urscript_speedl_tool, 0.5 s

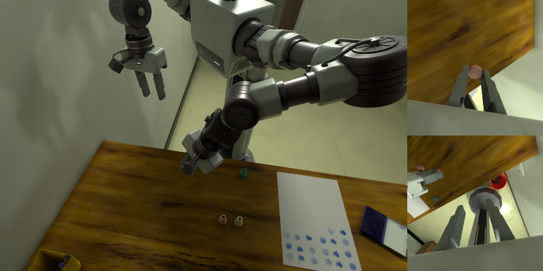R -137 404 494, 10 99 -12, -90 14 42, 44. L -44 561 347, -41 91 9, -61 -35 71, 25. Camera 671, 1 76 65, 100 -2 0

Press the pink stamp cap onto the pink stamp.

speedl(in_tool([0.097, -0.019, -0.003, 0.29, 0.05, 1.13]), a=5) # right
rq_move(148) # right
speedl(in_tool([0.121, 0.147, -0.061, -0.67, 0.49, -0.29]), a=5) # left
rq_move(206) # left
